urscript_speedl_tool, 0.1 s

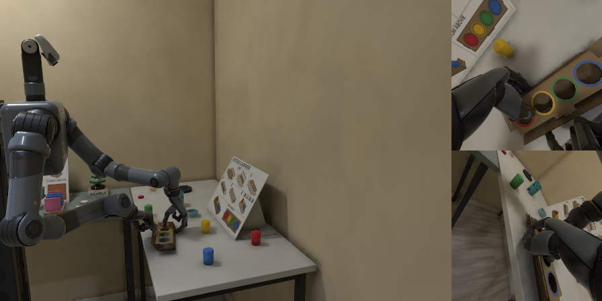R -331 598 1326, 25 97 5, 34 -13 93, 0, tips 35 78 95, 30 110 121, 6 40 65, -13 37 59. L -243 590 1402, -50 86 -8, -85 -50 -13, 43, tips 16 -23 124, 27 -82 124, 6 -84 125, -13 -41 65. Base. Camera 622, 0 18 98, 100 1 0

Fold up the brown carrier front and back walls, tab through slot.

speedl(in_tool([-0.032, 0.024, 0.000, 0.02, -0.02, 0.07]), a=5) # right
rq_move(255) # right
set_thumb([0.000, 0.000, 0.000]) # right
set_index([0.000, 0.000, 0.000]) # right
set_middle([0.000, 0.000, 0.000]) # right
set_ring([0.000, 0.000, 0.000]) # right
speedl(in_tool([0.001, 0.006, -0.005, -0.03, 0.00, 0.05]), a=5) # left
rq_move(138) # left
set_thumb([0.000, 0.000, 0.000]) # left
set_index([0.000, 0.000, 0.000]) # left
set_middle([0.000, 0.000, 0.000]) # left
set_ring([0.000, 0.000, 0.000]) # left
set_base([0.000, 0.000, 0.00])
